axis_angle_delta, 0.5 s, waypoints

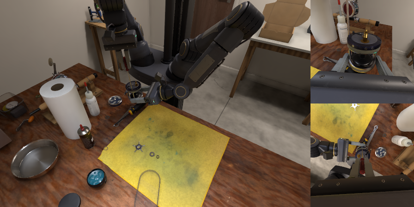R 448 95 248, -3 9 -100, 57 -82 -10, 11. L 412 99 73, 30 -89 -34, -95 -32 0, 69. Base. Camera 863 514 594, -60 -41 -69, -56 83 0

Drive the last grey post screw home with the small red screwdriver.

right position: 0.0 -0.2 -0.6; rotation: -0.04 0.10 -0.99 44.2; gripper: 0.0
left position: 0.0 0.0 0.1; rotation: -0.94 -0.35 0.01 0.2; gripper: 5.9
base: 0.0 0.0 0.0
